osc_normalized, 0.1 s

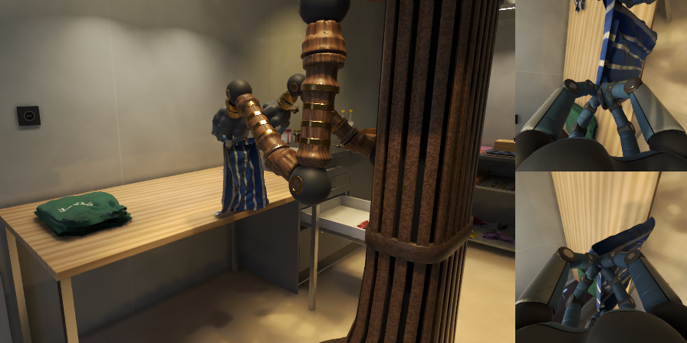R 584 -70 1125, 67 0 -74, -53 70 -48, 11, tips 0 -16 174, 12 1 172, -1 15 173, -14 -3 173. L 583 117 1125, 65 -39 -65, -64 -75 -19, 2, tips 0 13 176, 9 0 172, -2 -8 172, -10 5 174. Base. Camera -466 1038 1319, 68 -70 -22, -72 -69 0

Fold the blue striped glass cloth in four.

[0.002, 0.000, -0.001, 0.000, 0.000, 0.000, 1.00, 0.000, 0.000, 0.000, 0.000, 0.000, 0.000, 0.000, 0.000, 0.000, 0.000, 0.000, 0.000, 0.002, 0.000, -0.001, 0.000, 0.000, 0.000, 1.00, 0.000, 0.000, 0.000, 0.000, 0.000, 0.000, 0.000, 0.000, 0.000, 0.000, 0.000, 0.000, 0.003, 0.000, 0.000]
